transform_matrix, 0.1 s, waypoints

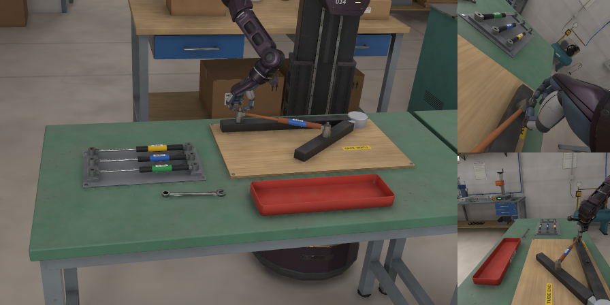R 428 -406 66, 0 1 -100, 2 -100 -1, 11, tips 15 23 90, 15 57 92, 5 36 61, -8 33 54, -18 33 48. Base. Camera 2115 -644 843, -87 11 -48, 9 99 6
matrix: 1.000 0.018 -0.001 0.428 0.018 -1.000 0.010 -0.406 -0.001 -0.010 -1.000 0.066; gripper: 0.011; thumb: 0.015 0.023 0.090; index: 0.015 0.057 0.092; middle: 0.005 0.036 0.061; ring: -0.008 0.033 0.054; little: -0.018 0.033 0.048
base: 0.000 0.000 0.000

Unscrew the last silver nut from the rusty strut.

matrix: 0.858 -0.513 -0.004 0.429 -0.513 -0.858 0.001 -0.406 -0.004 0.001 -1.000 0.067; gripper: 0.005; thumb: 0.015 0.027 0.090; index: 0.015 0.052 0.092; middle: 0.006 0.037 0.063; ring: -0.008 0.033 0.055; little: -0.018 0.033 0.050
